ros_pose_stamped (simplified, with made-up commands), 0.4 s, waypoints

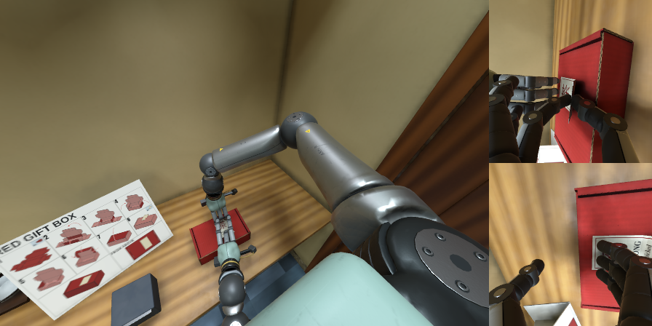R 565 -162 882, 17 -2 -99, -98 5 -17, 74, tips 0 -47 145, 23 45 147, 0 45 147, -23 45 146. L 440 -156 871, 83 -34 -44, -46 3 -89, 0, tips 0 9 144, 23 -77 145, 0 -4 147, -23 -77 145. Base. Camera 126 -45 1549, 64 -39 -66, -52 -86 0
right_pose: {position: {x: 0.5646, y: -0.1620, z: 0.8818}, orientation: {x: -0.686, y: 0.723, z: -0.063, w: 0.055}}
right_gripper: {position: 0.0739}
right_thumb: {thumb_x: 0.0000, thumb_y: -0.0470, thumb_z: 0.1450}
right_index: {index_x: 0.0230, index_y: 0.0448, index_z: 0.1466}
right_middle: {middle_x: 0.0000, middle_y: 0.0447, middle_z: 0.1468}
right_ring: {ring_x: -0.0230, ring_y: 0.0447, ring_z: 0.1464}
left_pose: {position: {x: 0.4398, y: -0.1561, z: 0.8711}, orientation: {x: -0.525, y: 0.666, z: -0.460, w: 0.264}}
left_gripper: {position: 0.0000}
left_thumb: {thumb_x: 0.0000, thumb_y: 0.0086, thumb_z: 0.1441}
left_index: {index_x: 0.0230, index_y: -0.0773, index_z: 0.1447}
left_middle: {middle_x: 0.0000, middle_y: -0.0044, middle_z: 0.1468}
left_ring: {ring_x: -0.0230, ring_y: -0.0771, ring_z: 0.1448}
base: {forward: 0.0000, left: 0.0000, turn_left: 0.000}

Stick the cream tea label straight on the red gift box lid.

right_pose: {position: {x: 0.5655, y: -0.1627, z: 0.8688}, orientation: {x: -0.685, y: 0.723, z: -0.065, w: 0.060}}
right_gripper: {position: 0.0743}
right_thumb: {thumb_x: 0.0000, thumb_y: -0.0473, thumb_z: 0.1446}
right_index: {index_x: 0.0230, index_y: 0.0452, index_z: 0.1466}
right_middle: {middle_x: 0.0000, middle_y: 0.0451, middle_z: 0.1468}
right_ring: {ring_x: -0.0230, ring_y: 0.0451, ring_z: 0.1464}
left_pose: {position: {x: 0.4396, y: -0.1557, z: 0.8712}, orientation: {x: -0.524, y: 0.666, z: -0.460, w: 0.264}}
left_gripper: {position: 0.0005}
left_thumb: {thumb_x: 0.0000, thumb_y: 0.0014, thumb_z: 0.1408}
left_index: {index_x: 0.0230, index_y: -0.0774, index_z: 0.1446}
left_middle: {middle_x: 0.0000, middle_y: 0.0084, middle_z: 0.1407}
left_ring: {ring_x: -0.0230, ring_y: -0.0772, ring_z: 0.1447}
